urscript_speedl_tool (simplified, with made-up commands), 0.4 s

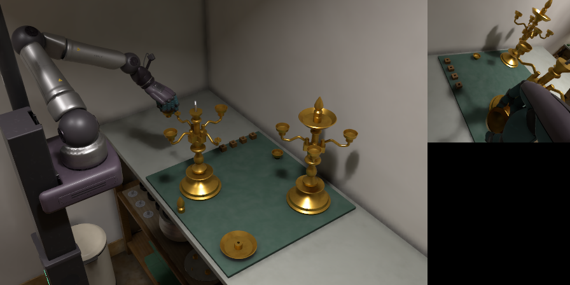R -201 990 1579, 6 99 16, 92 1 -39, 25, tips 15 18 124, 15 71 125, 6 45 64, -10 42 58, -22 41 52. Base. Camera 1258, -2 59 81, 100 3 0

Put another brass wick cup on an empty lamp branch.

speedl(in_tool([-0.061, 0.124, -0.174, 0.13, 0.00, -0.77]), a=5)
rq_move(229)
set_thumb([0.000, 0.000, 0.000])
set_index([0.000, 0.000, 0.000])
set_middle([0.000, 0.000, 0.000])
set_ring([0.000, 0.000, 0.000])
set_little([0.000, 0.000, 0.000])
set_base([0.000, 0.000, 0.000])
